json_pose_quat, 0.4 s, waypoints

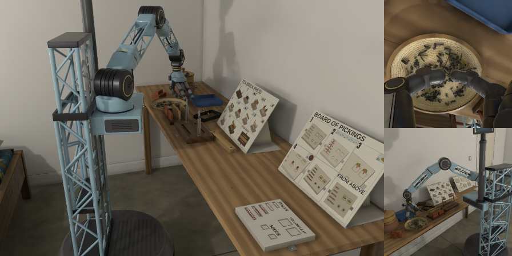R 378 749 840, 2 -3 -100, 54 -84 4, 7, tips 0 -16 158, 30 125 157, 0 14 160, -30 125 157. Base. Camera 249 -1472 1520, 9 92 -38, 100 -10 1
{"arm": {"position": [0.378, 0.749, 0.840], "rotation": [0.020, 0.960, 0.279, 0.006], "gripper": 0.007, "thumb": [0.000, -0.016, 0.158], "index": [0.030, 0.125, 0.157], "middle": [0.000, 0.014, 0.160], "ring": [-0.030, 0.125, 0.157]}, "base": [0.000, 0.000, 0.000]}

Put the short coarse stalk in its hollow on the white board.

{"arm": {"position": [0.383, 0.748, 0.810], "rotation": [0.019, 0.958, 0.286, 0.006], "thumb": [0.000, -0.017, 0.158], "index": [0.030, 0.124, 0.157], "ring": [-0.030, 0.125, 0.156]}, "base": [0.000, 0.000, 0.001]}
